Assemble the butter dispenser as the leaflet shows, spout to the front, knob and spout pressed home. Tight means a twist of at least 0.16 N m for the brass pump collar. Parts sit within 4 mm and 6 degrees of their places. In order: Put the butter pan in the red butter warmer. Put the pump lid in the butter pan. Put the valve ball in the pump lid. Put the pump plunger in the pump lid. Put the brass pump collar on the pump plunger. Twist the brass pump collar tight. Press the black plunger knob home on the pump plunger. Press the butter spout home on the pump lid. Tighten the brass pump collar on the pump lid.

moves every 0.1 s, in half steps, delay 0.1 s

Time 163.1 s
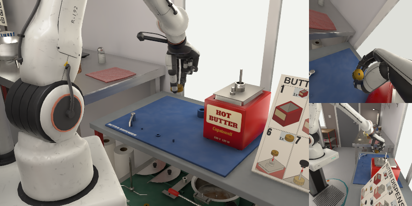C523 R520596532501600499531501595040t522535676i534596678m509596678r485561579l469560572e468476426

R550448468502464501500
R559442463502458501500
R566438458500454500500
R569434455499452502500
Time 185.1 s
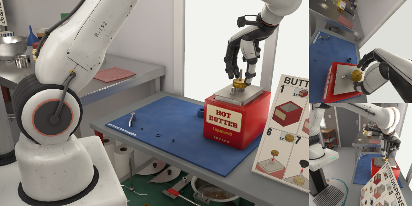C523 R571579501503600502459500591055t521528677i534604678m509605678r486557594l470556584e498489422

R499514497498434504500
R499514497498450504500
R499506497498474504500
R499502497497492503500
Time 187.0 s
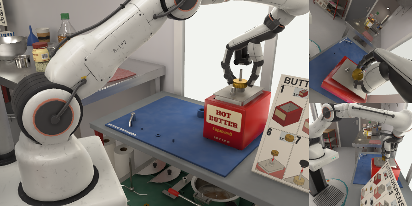C523 R572581501500600501423499563043t521534677i534598679m509597678r486557594l470556584e512508431

Rt500506499i499493499m500497499r500500499l500500499
Rt501512497i499490498m500494497r500500496l500500496
Rt501513497l501501496
R500498496t501514497i499491498m500494497r500500496l501501496
R500498496500510500500t501515497i499491498m500494498r500500496l501501497
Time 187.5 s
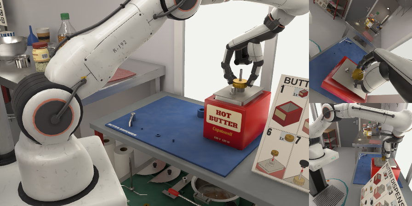C523 R572581501500600501422499563040t521535676i534597678m509595678r486557591l470556582e512508431

R500498496500530500500t501516497i498490498m500493498r500500496l501501497
R500498496500550500500t502517496r500501496l500501497
R500498496503568499500m500492497r500501496l500501497
R499498493503578499500i499489497r499501496l500501497
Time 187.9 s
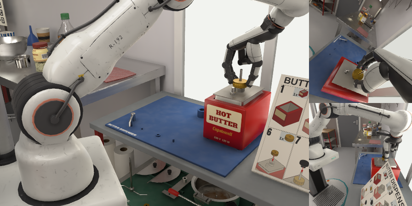C523 R572581501500600500437500578039t521536676i534597678m509595678r486557586l470558577e508501428

R499498493502584496500
R498498495502588496500r499501497l500501497
R496498494502580496500
R496498494502570496500i498490498r500502498
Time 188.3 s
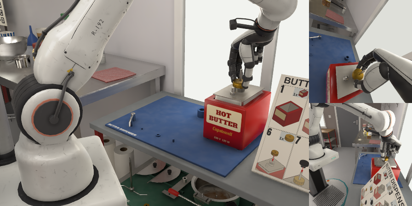C523 R572582501500600500494500600039t521536676i535596678m509595677r486558582l469559574e494486420

R496498494502560496500
R496498494501556498500
R496498494499548497500r499502499
R497498497499542497500
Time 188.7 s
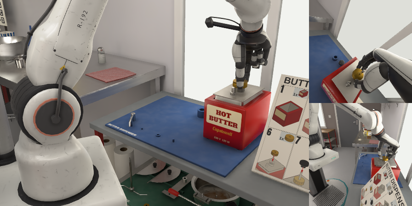C523 R572582500500600500536500593039t521536676i534597678m509595678r486559580l469559572e483478416

R497498497499538497500
R497498497499536497500
R497498497499534497500
R497498497500534500500
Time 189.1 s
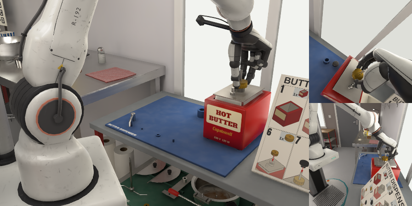C523 R572582500500600500566500575039t521536676i534597678m509595678r485561579l469559572e477476416

R496498498500534500500
R495498497498536499500
R495498497498536499500
R496498498498536499500
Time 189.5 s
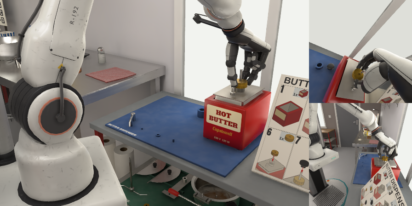C523 R571582500500600500584500555039t521536676i534597678m509595678r485561579l469559572e474475417

R496498498498536499500
R496498498498540499500
R495498497498554499500
R496498498500566500500t503516497
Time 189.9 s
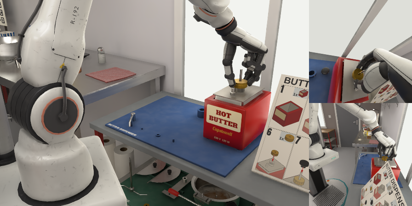C523 R571582500500600500596500529039t521536676i534597678m509595678r485561579l469559572e473475419

R496498500499574502500
R496498500497582501500
R495498502497588501500
R495498502497590501500
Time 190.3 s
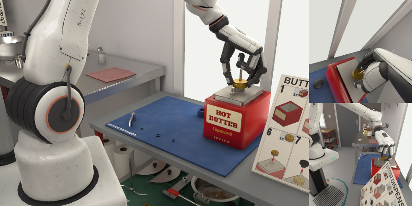C523 R571582500500600501599500483039t521536676i534597678m509595677r485561579l469559572e476480428

R495498502497586501500
R495498502498582504500
R497500503498578504500
R497498501498574504500
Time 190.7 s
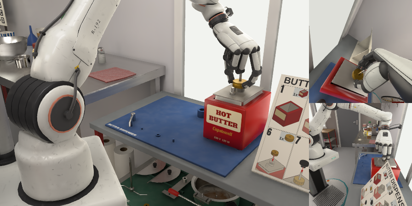C523 R571582500500600500562500421039t521535677i534597678m509595677r485561579l469559572e485492443

R497498501501566503500t504517496m499493498
R497500501501556503500
R496498500500538504500
hold
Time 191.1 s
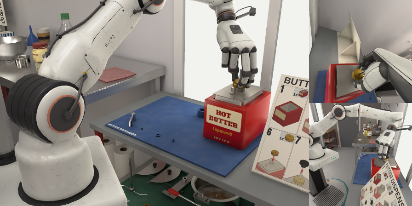C523 R571582501500600500516500401039t522536677i534597678m508595678r485561579l469559572e495509452

R496500498501504503500
hold
Rt501514497i498490498m500495499
Rt500507498i499495499m500497499l500500501
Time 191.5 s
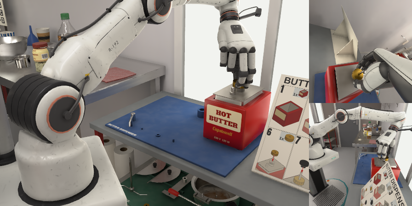C523 R571582501499600500508500400039t523536677i534597678m508595678r485561579l469559572e498514454

R496498498500498500500t499500500i501500500m500499500l500500501
R496498498500496500500t500499500i500501500m500501500l501500500
R496498498502494501500t500499500i500501500m500502500l501500500
R499496497502482501500t500498500i499502500m500502500
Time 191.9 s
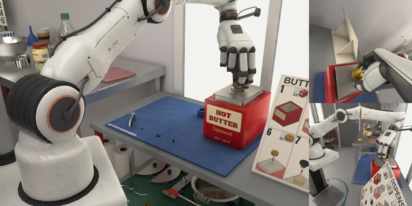C523 R570582501499600500510500401042t523534677i535599679m508596678r485561579l469559572e497513454

R499488497500466500500t500497500i500502500m500503500
R497484497500450500500t499494500i500506499m500508500r501497504l501498503
R497482497501436498500t499496500r501496505l500498503
R497484497501426498500i499503500r500500507l501497507
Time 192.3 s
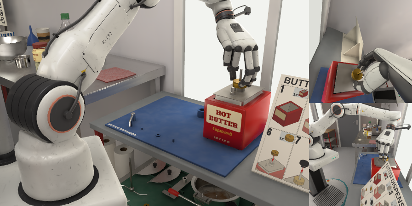C523 R570580501498600499539500408052t522529677i534604678m508602678r486559582l469558574e492504450

R499488497501418498500m501501500r500499505l501499504
R500492496501416498500t499500500
R500494496503416499500i500499500r500500503l500500502
R499496497503412499500r500500503
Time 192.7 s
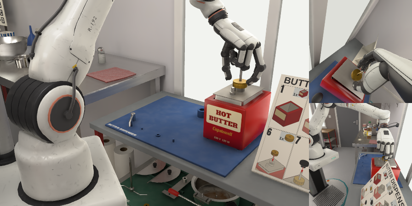C523 R571579501498600498585500447055t522528677i533605678m509605678r486557588l469556579e481487438

R498496495503410497500r500500503l500500502
R498496495503420497500r500500503l501500502
R500494496503428497500r500500503l501500502
R499496497503434499500l501500502
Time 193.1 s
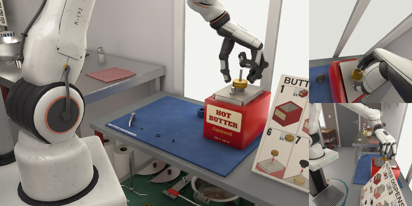C523 R570579501499600498600501508055t521528677i534605678m509605678r486558592l469556582e474477424

R500496496503446499500l500500502
R503494495504458500500l500499502
R502496496504462500500
R503496495503464499500
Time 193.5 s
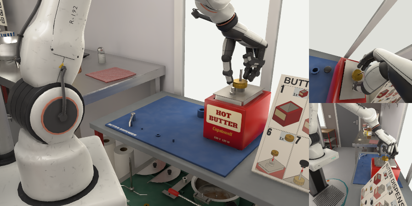C523 R570579501500600498590501543055t521528677i534605678m509605678r486557593l469556584e473475418

R502496496502464501500
R502496496502464501500
R502498496502462501500
R500498496502462501500
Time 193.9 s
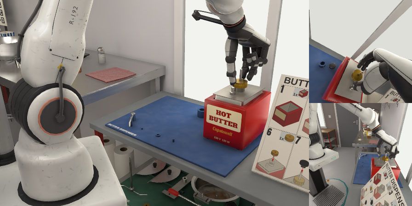C523 R571579501501600499573500569055t521528677i534605678m509605678r486557593l469555585e475475416

R502498496502462501500
R501496498502464501500
R501496498502460501500
R501498498502452501500
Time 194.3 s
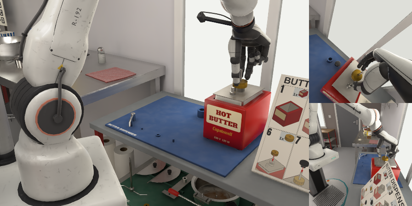C523 R571579501501600499550500586055t521528677i534605678m509605678r486557593l469555585e478476415

R502498496502444501500
R501498498504442502500
R501498498501434503500
R501498498501422503500
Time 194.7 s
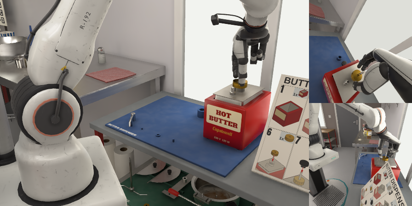C523 R571578501502600500510500600055t521528677i534605678m509605678r486557593l469555585e486480417

R501500498501416503500
R502506496498414504500
R500510496498418504500
R499514497498428504500
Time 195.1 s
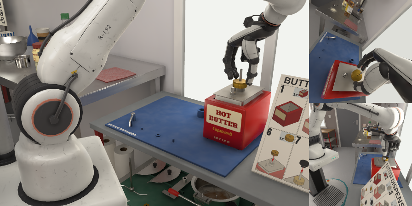C523 R572579501502600501449500586055t521528677i534605678m509605678r486557593l469555585e501492423

R499514497498444504500
R498510499498466504500
hold
hold
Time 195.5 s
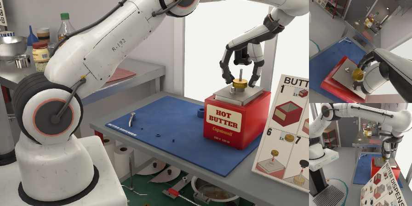C523 R572581501501600502422499563055t521528677i534605678m509605678r486557593l469555585e511506430

hold
Rt500501500i500498500m500499500
Rt500505500i500494500m500495500
Ri500494500m500495500
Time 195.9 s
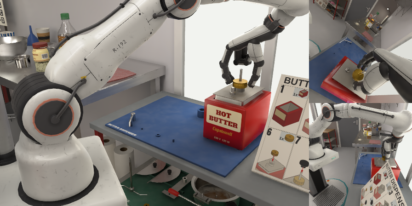C523 R572581501500600502423499563055t521529677i534604678m509605678r486557593l469555585e512508431

Rt500505500i500494500m500495500
Rt500504500i500494500m500495500
Rt500499500i500499500m500495500
Rm500495500
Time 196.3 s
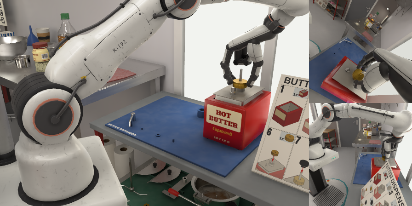C523 R571581501500600502423499563042t521533677i534597679m509597678r486557593l469555585e512508431

Rt500503499i500496499m500499499
Rt500510498i499492498m500497498r500500498l501501498
Rt501516497i499490498m499493497r500500496l501501496
Rt501518496i498489497m499491497r500500496
R500498496500514500500r500500496l501501496
R500498496500534500500r500500496l501501496
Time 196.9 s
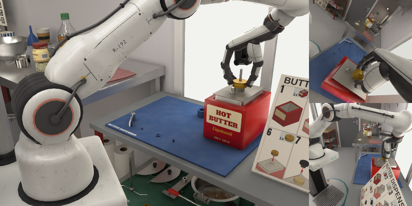C523 R571582501500600502423499563040t522535676i534596678m509595677r486557591l470556582e512508431

R500498496501554498500r500500496
R502498496501570498500r500501496l500501497
R500496496501580498500i499489498m500493498r499501496l500501497
R500498496502586496500
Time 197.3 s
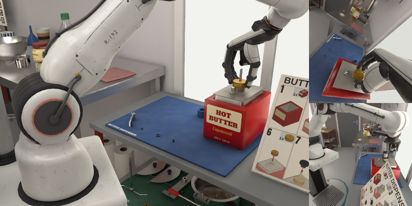C523 R571582501500600500445500583039t521535676i534596678m508595677r486557586l470557577e504496425

R501498494500586496500r499501497l500501497
R499498493500578496500
R498498495503564495500
R498498495500556496500r500502498l500501499
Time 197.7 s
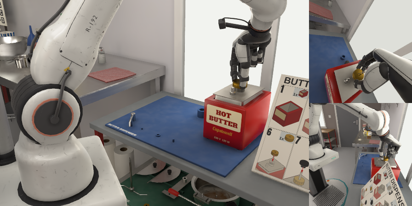C523 R571582501500600499511501599039t521535676i534596678m509595677r486559581l469559573e490482419

R498498495499554497500
R498498495499548497500
R498498495499542497500
R497498497497538497500
